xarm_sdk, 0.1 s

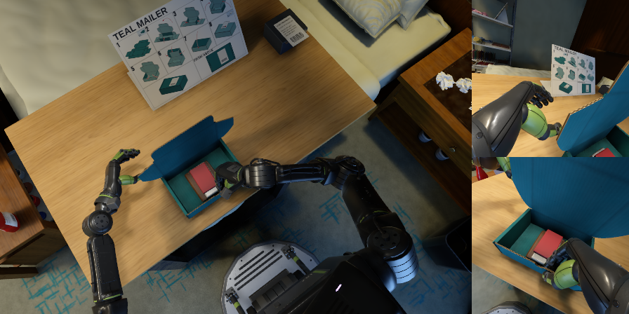R 436 -23 61, -18 34 -92, 98 6 -17, 3, tips 15 34 124, 21 51 125, 4 53 126, -13 51 122, -27 53 110. L 638 138 123, 6 -85 -53, -97 6 -22, 47, tips 15 -16 124, 21 -78 125, 4 -78 125, -13 -79 121, -27 -81 109. Base. Camera 225 81 1125, 25 -18 -95, -58 -81 1
right.set_servo_cartesian([436.1, -23.5, 60.8, -169.7, -20.1, 89.7])
right.set_gripper_position(30)
right.move_thumb(15.3, 33.8, 124.4)
right.move_index(21.2, 51.3, 125.5)
right.move_middle(3.9, 53.1, 125.6)
right.move_ring(-12.9, 51.3, 121.5)
right.move_little(-27.2, 53.2, 109.7)
left.set_servo_cartesian([637.9, 138.1, 122.7, -157.5, -55.1, -112.5])
left.set_gripper_position(415)
left.move_thumb(15.0, -16.0, 124.3)
left.move_index(20.7, -77.8, 125.3)
left.move_middle(4.0, -78.0, 125.2)
left.move_ring(-12.7, -78.6, 121.3)
left.move_little(-27.5, -80.6, 109.1)
base.move(0.0, 0.0, 0.0)

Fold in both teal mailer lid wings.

right.set_servo_cartesian([435.5, -23.1, 57.8, -169.7, -20.0, 89.7])
right.set_gripper_position(0)
right.move_thumb(17.2, 54.8, 117.4)
right.move_index(20.2, 42.3, 121.5)
right.move_middle(3.9, 49.1, 122.6)
right.move_ring(-13.0, 47.3, 121.5)
right.move_little(-27.2, 51.2, 109.7)
left.set_servo_cartesian([637.8, 138.0, 122.8, -157.5, -55.1, -112.6])
left.set_gripper_position(418)
left.move_thumb(15.2, -15.4, 124.2)
left.move_index(20.6, -77.9, 125.3)
left.move_middle(4.0, -77.9, 125.2)
left.move_ring(-12.8, -79.2, 121.8)
left.move_little(-27.4, -79.9, 109.2)
